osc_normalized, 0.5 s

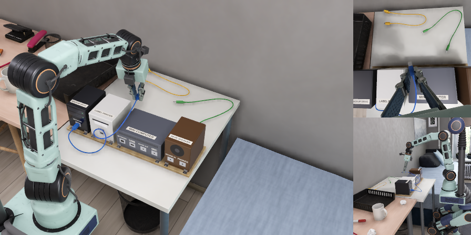R 497 -17 925, 29 8 -95, 26 -97 0, 12. Base. Camera -449 -637 1815, 67 32 -66, 46 -89 4

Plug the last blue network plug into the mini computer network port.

[-0.682, 0.008, 0.067, -0.005, 0.006, -0.134, 0.90, 0.000, 0.000, 0.000]
